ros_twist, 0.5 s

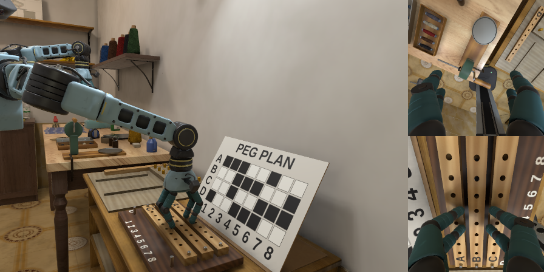R 230 -674 54, 0 -1 -100, -89 45 0, 40, tips 19 -27 131, 19 30 131, -19 26 131, -19 -27 131. L 480 111 339, 0 0 -100, 0 -100 0, 112, tips 19 66 131, 19 -66 131, -19 -66 131, -19 66 131. Base. Camera -327 -1101 383, 83 54 -15, 55 -84 4

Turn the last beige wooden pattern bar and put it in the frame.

right_twist: {linear: {x: 0.080, y: 0.119, z: 0.067}, angular: {x: 0.00, y: 0.00, z: -0.38}}
right_gripper: {position: 0.037}
right_thumb: {thumb_x: 0.000, thumb_y: 0.004, thumb_z: 0.000}
right_index: {index_x: 0.000, index_y: -0.009, index_z: 0.000}
right_middle: {middle_x: 0.000, middle_y: -0.010, middle_z: -0.003}
right_ring: {ring_x: 0.000, ring_y: 0.005, ring_z: 0.000}
left_twist: {linear: {x: 0.000, y: 0.000, z: 0.000}, angular: {x: 0.00, y: 0.00, z: 0.00}}
left_gripper: {position: 0.112}
left_thumb: {thumb_x: 0.000, thumb_y: 0.000, thumb_z: 0.000}
left_index: {index_x: 0.000, index_y: 0.000, index_z: 0.000}
left_middle: {middle_x: 0.000, middle_y: 0.000, middle_z: 0.000}
left_ring: {ring_x: 0.000, ring_y: 0.000, ring_z: 0.000}
cmd_vel: {linear: {x: 0.000, y: 0.000}, angular: {z: 0.000}}
